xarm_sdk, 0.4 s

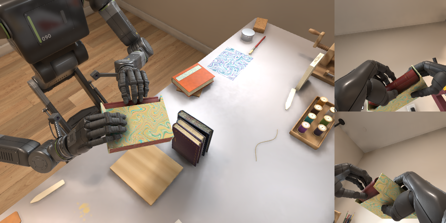R 615 -114 1112, 49 86 -15, 25 2 97, 33, tips 16 21 124, 21 69 126, 5 69 125, -12 69 122, -27 68 109. L 583 -53 1119, 82 -55 -15, -21 -4 -98, 17, tips 15 -29 125, 27 -60 125, 4 -61 125, -12 -61 123, -27 -57 109. Camera 936 -276 1608, -42 44 -80, 73 69 0
right.set_servo_cartesian([614.7, -114.2, 1111.5, 98.8, -11.8, 148.5])
right.set_gripper_position(294)
right.move_thumb(15.7, 20.7, 124.4)
right.move_index(21.3, 68.7, 125.9)
right.move_middle(4.9, 69.0, 125.1)
right.move_ring(-12.4, 68.7, 121.7)
right.move_little(-27.0, 67.7, 108.8)
left.set_servo_cartesian([582.7, -52.7, 1118.9, -98.9, -8.2, -122.3])
left.set_gripper_position(150)
left.move_thumb(15.4, -29.0, 124.6)
left.move_index(27.1, -60.5, 124.9)
left.move_middle(4.1, -61.4, 124.9)
left.move_ring(-12.2, -61.5, 122.6)
left.move_little(-27.4, -57.4, 108.8)

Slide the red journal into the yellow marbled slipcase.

right.set_servo_cartesian([614.5, -114.0, 1111.8, 98.7, -11.7, 148.6])
right.set_gripper_position(161)
right.move_thumb(15.4, 61.7, 108.3)
right.move_index(20.2, 47.9, 119.7)
right.move_middle(4.8, 60.5, 122.3)
right.move_ring(-11.6, 64.3, 120.7)
right.move_little(-26.7, 63.6, 108.4)
left.set_servo_cartesian([578.0, -49.4, 1119.3, -100.7, -8.5, -122.6])
left.set_gripper_position(228)
left.move_thumb(15.9, -23.7, 123.8)
left.move_index(28.6, -67.3, 124.4)
left.move_middle(4.1, -68.8, 124.8)
left.move_ring(-12.2, -69.1, 122.1)
left.move_little(-27.7, -65.4, 109.3)
